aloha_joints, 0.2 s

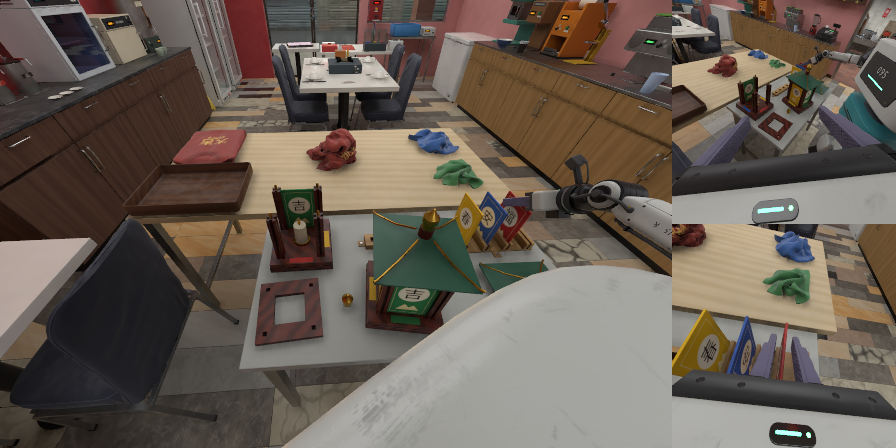R joints 122 122 -124 79 -97 33 -14, 322 -800 147, 65 -37 -67, -48 -88 3, 28. L joints 45 65 -13 99 -47 90 -31, 415 236 436, 5 -90 -44, -94 -20 29, 128. Torso joints 397. Base. Head -32 45. Camera 139 -43 608, 60 -37 -71, -53 -85 0
[0.777, 1.136, -0.223, 1.727, -0.829, 1.572, -0.542, 1.00, 2.134, 2.129, -2.173, 1.385, -1.686, 0.579, -0.243, 0.22, 0.397, 0.000, 0.000, 0.000, -0.557, 0.787]

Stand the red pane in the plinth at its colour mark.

[0.777, 1.136, -0.223, 1.727, -0.829, 1.572, -0.542, 1.00, 2.141, 2.121, -2.187, 1.375, -1.682, 0.571, -0.244, 0.22, 0.397, 0.000, 0.000, 0.000, -0.554, 0.787]
